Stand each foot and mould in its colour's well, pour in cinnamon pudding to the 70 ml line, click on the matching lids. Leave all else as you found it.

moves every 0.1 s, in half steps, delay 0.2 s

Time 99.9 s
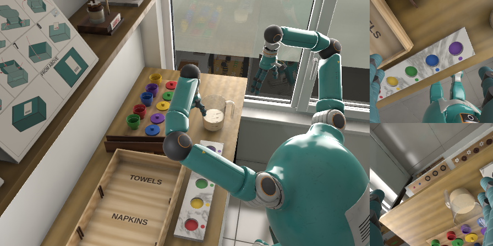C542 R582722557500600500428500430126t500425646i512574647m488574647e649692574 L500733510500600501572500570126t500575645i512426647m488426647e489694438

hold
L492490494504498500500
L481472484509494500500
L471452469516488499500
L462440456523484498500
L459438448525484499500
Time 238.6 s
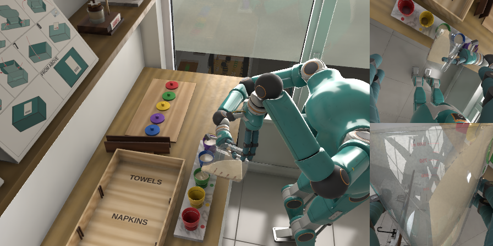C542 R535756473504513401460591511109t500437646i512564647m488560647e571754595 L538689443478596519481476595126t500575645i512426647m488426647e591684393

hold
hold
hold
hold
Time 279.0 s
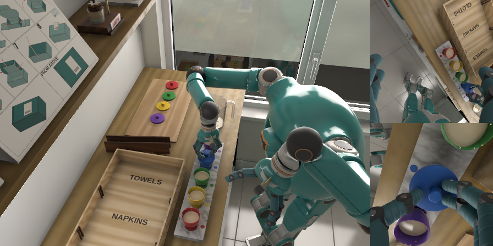C542 R517766497499600499403499475021t500482643i512520645m488520645e506721571 L537682379462592507437469571126t500575645i512426647m488426647e610682365

R460460556t500490502
R445488577
R437506587i500502500
R435516588
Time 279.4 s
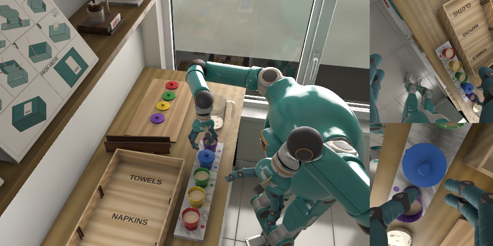C542 R509759508498600498403498476038t500472645i512527647m488527646e510716583 L537681379462592507437469571126t500575645i512426647m488426647e610681365

R435516588503500499500
R437518587
R436518586
R435518588
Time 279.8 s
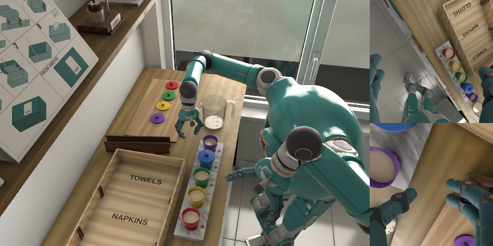C542 R493763530500600499403499476039t500471645i512528647m488527646e519715598 L537682379462592507437469571126t500575645i512426647m488426647e610681365

R435518588502500501500e531486536
R437518587
R437516587
R437518587503500499500
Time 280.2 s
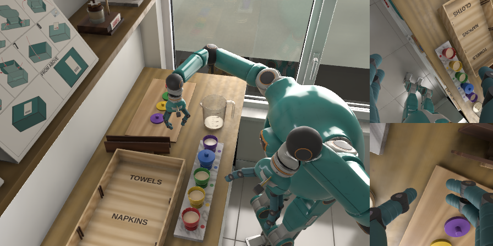C542 R480766547500600499403499476039t500471645i512528647m488527646e526713607 L537682379462592507437469571126t500575645i512426647m488426647e610681365

R436518586
R438520585
R440518582
R448514570
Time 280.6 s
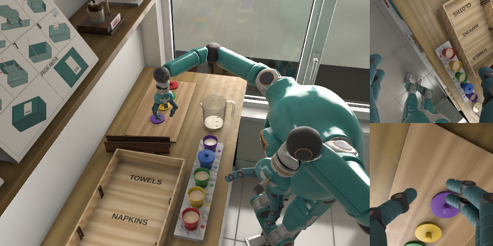C542 R466770566500600499403500476039t500471645i512528647m488527646e528714609 L537682379462592507437469571126t500575645i512426647m488426647e610681365

R463510551
R481506528
hold
hold
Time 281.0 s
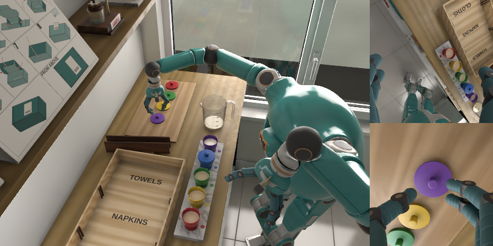C542 R457772577500600499403500476039t500471645i512528647m488527646e526715607 L537682379462592507437469571126t500575645i512426647m488426647e610681365

hold
R499518497t500504500i500496500m500496500
R499534497t500511500i500488500m500488500
R501540498501500498500t500511500i500488500
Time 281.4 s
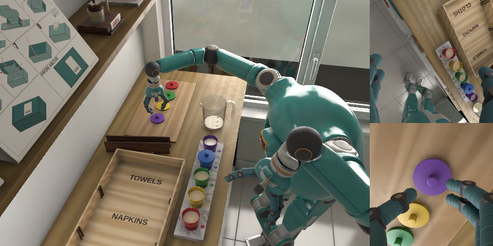C542 R457774577500600499403500476038t500472645i512527647m488527646e526716607 L537682379462592507437469571126t500575645i512426647m488426647e610681365

R501534498t500512500i500488500m500488500
R501524498t500502499i500498499m500498499
R500514500t500505498i500495498m500496498
Rt500500501i500499500m500499500
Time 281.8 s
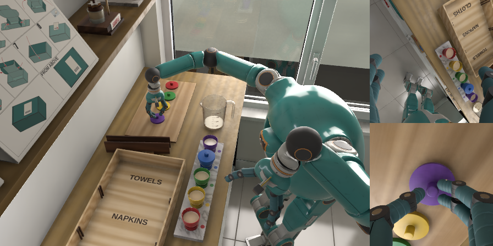C542 R457781577501600500403501476013t500485645i512515647m488515646e526719607 L537682379462592507437469571126t500575645i512426647m488426647e610681365

Rt500504500i500496500m500497500
Rt500507498i500494499m500494499
Rt500510496i500493498m500493498
hold
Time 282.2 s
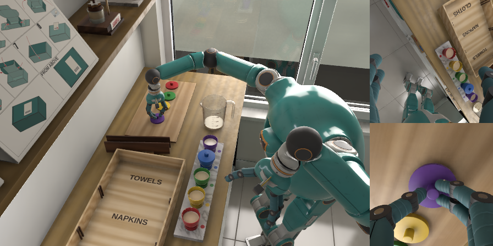C542 R457782577500600500403500476009t500486645i512512646m488513646e526719607 L537682379462592507437469571126t500575645i512426647m488426647e610681365

Ri500493498m500492498
hold
R500498500
R500488500t500509496e502486501
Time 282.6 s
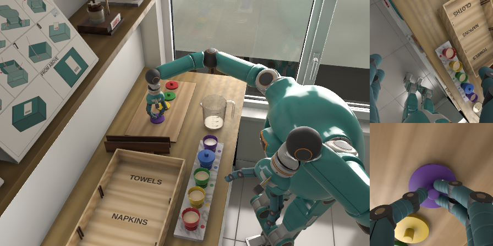C542 R457782577500600500403500476007t500487645i512511646m488512646e526719607 L537682379462592507437469571126t500575645i512426647m488426647e610681365

R504474497
R520456483
R540448466
R560456450
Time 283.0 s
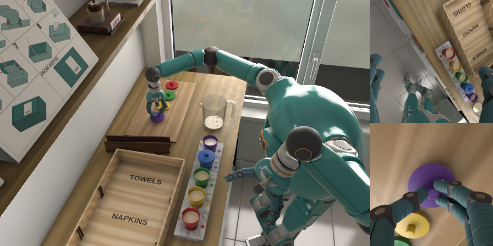C542 R461774574500600500403500476007t500487645i512511646m488512646e527716608 L537682379462592507437469571126t500575645i512426647m488426647e610681365

R574470439500500500500
R579478435
R579482435
R581484434
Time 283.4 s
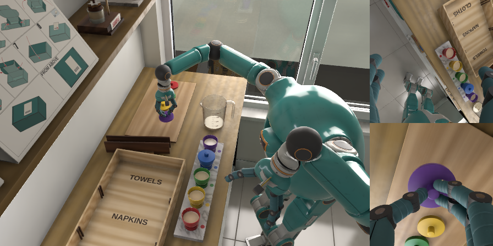C542 R477768561500600500403500476007t500487644i512511646m488512646e531711612 L537682379462592507437469571126t500575645i512426647m488426647e610681365

R579482433
R579482433
R579482433
R581484434498500499500e483496485
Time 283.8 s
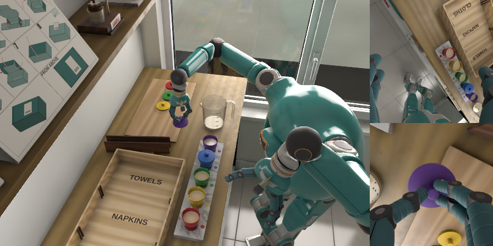C542 R493764548500600501403500476007t500487644i512511646m488512646e532709612 L537682379462592507437469571126t500575645i512426647m488426647e610681365

R579484433e474500476
R579484433e465506467
R575482437
R562486449t500508497i500493497m500492496
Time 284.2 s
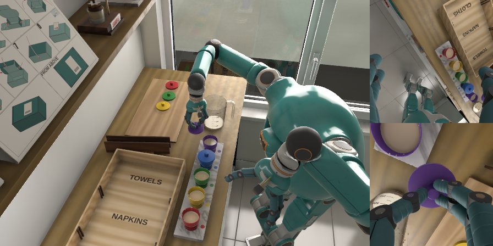C542 R511761534499600501403500475007t500487644i512511646m488512646e526709607 L537682379462592507437469571126t500575645i512426647m488426647e610681365

R546492463
R523496481
R505498494
hold
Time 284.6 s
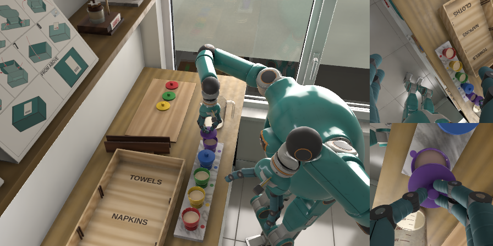C542 R521759525500600501403500476007t500487645i512511646m488512646e520711600 L537682379462592507437469571126t500575645i512426647m488426647e610681365

hold
R504508488496500503500
R507516477495500504500
R507520479496500503500
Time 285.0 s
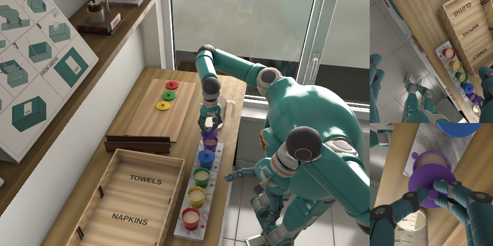C542 R521760524498600499403498476007t500487645i512511646m488511646e520711599 L537682379462592507437469571126t500575645i512426647m488426647e610681365

R503520486
R503520495
R501520498
R500518500
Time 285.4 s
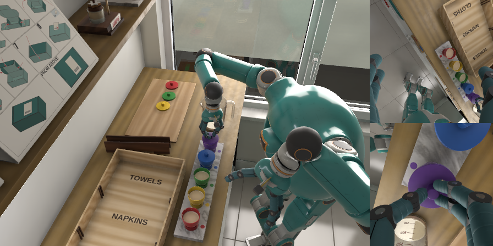C542 R522764521498600498403497476007t500487645i512511646m488511646e518714597 L537682379462592507437469571126t500575645i512426647m488426647e610681365

R500516500
R500510500
hold
hold
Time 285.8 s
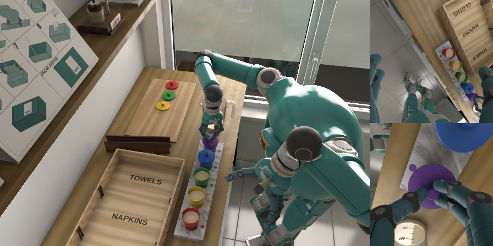C542 R522766521497600498403497476007t500487645i512510646m488511645e518716597 L537682379462592507437469571126t500575645i512426647m488426647e610681365

hold
Rt500504499i500497499m500496499
R501506503t500501500i500500501m500500501
Rt500499500i500501500m500502500
